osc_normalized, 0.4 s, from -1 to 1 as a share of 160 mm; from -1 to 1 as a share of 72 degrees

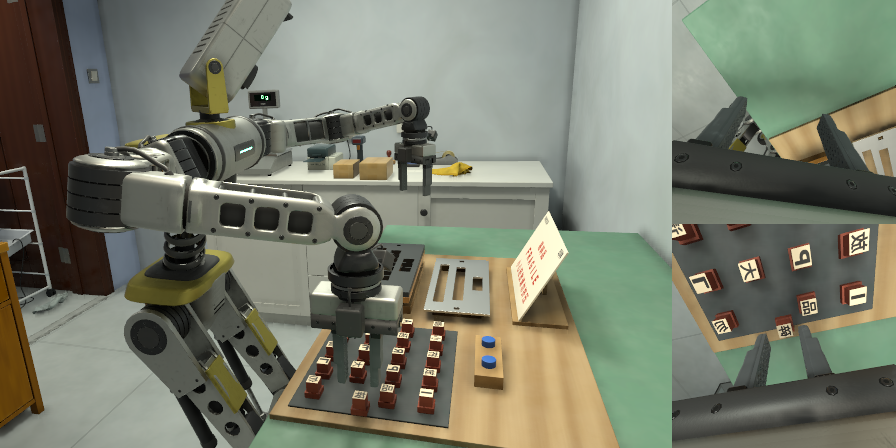R 410 -440 69, 0 0 -100, 100 -9 0, 33. L 455 324 153, 0 0 -100, 70 -71 0, 80. Base. Camera 505 -1027 448, -19 94 -28, 98 18 -5

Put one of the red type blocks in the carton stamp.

[-0.001, -0.003, -0.087, 0.000, 0.000, 0.000, 0.40, 0.000, 0.000, 0.000, 0.000, 0.000, 0.000, -0.45, 0.000, 0.000, 0.000]
